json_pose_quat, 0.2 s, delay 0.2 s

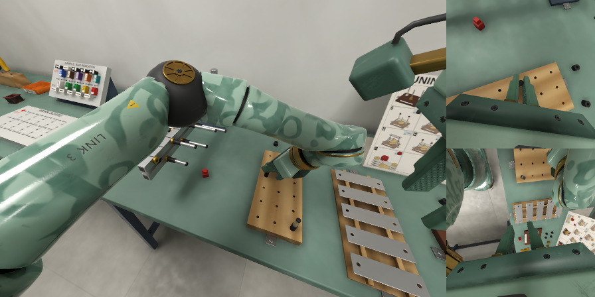R 352 -147 285, 14 -21 -97, 99 11 12, 28. L 553 -10 62, 32 48 -82, 84 -54 1, 9. Base. Head 17 43. Camera 213 24 431, 70 22 -68, 29 -96 0
{"right": {"position": [0.352, -0.147, 0.285], "rotation": [0.126, 0.666, 0.735, -0.031], "gripper": 0.028}, "left": {"position": [0.553, -0.010, 0.062], "rotation": [0.141, -0.838, -0.456, -0.265], "gripper": 0.009}, "base": [0.000, 0.000, 0.000], "head": [0.299, 0.750]}

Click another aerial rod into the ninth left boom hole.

{"left": {"position": [0.553, -0.008, 0.098], "rotation": [0.134, -0.841, -0.458, -0.255], "gripper": 0.000}}
